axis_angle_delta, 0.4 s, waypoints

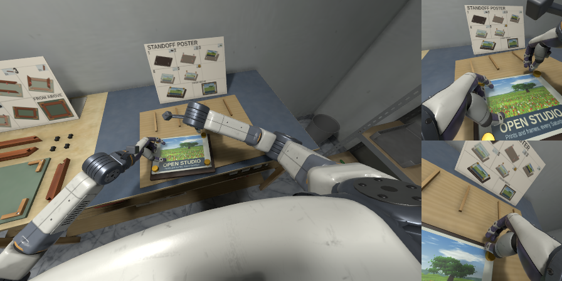R 527 -72 75, 0 0 -100, 95 -31 0, 7, tips 15 36 125, 24 58 126, 6 58 126, -10 40 66, -21 40 59. L 454 105 64, 1 -59 -81, -100 4 -3, 38, tips 20 -8 124, 21 -88 126, 5 -36 72, -9 -34 63, -20 -35 59. Base. Head -15 56. Camera 118 -18 584, 54 -14 -83, -26 -97 0

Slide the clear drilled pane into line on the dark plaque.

right position: 0.0 0.1 1.2; gripper: 0.8; thumb: 0.0 0.0 0.0; index: -0.1 -0.1 -0.1; middle: 0.0 0.0 0.0; ring: 0.0 0.0 0.0; little: 0.0 0.0 0.0
left position: 0.0 0.0 0.0; gripper: 3.8; thumb: -0.8 -0.1 0.0; index: 0.0 0.0 0.0; middle: 0.0 0.0 0.0; ring: 0.0 0.1 0.1; little: 0.1 0.0 0.0
base: 0.0 0.0 0.0
